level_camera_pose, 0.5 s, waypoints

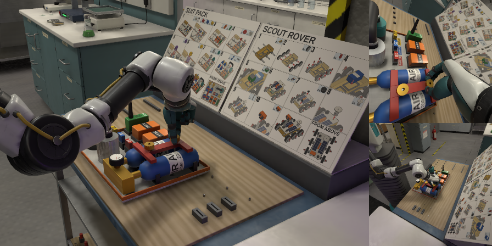R -28 458 917, 0 100 0, 8 0 100, 15, tips 12 30 124, 25 59 126, 6 63 125, -10 41 58, -21 40 52. Base. Camera 535, 0 42 91, 100 0 0
R493614479500600500508500600015t500500500i500500500m500500500r500500500l500500500 B500500500

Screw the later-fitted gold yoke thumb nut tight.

R493614479500600500523500597001t508530488i496485493m499484493r499502498l500502498
